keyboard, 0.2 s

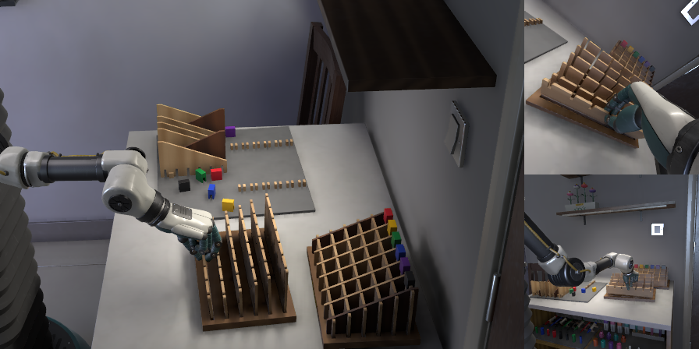R -128 990 1297, 18 98 4, 98 -19 6, 0, tips 15 39 124, 24 53 126, 6 54 125, -10 42 56, -22 42 51. Base. Camera 1067, -1 53 85, 100 1 0

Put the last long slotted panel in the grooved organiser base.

> f4
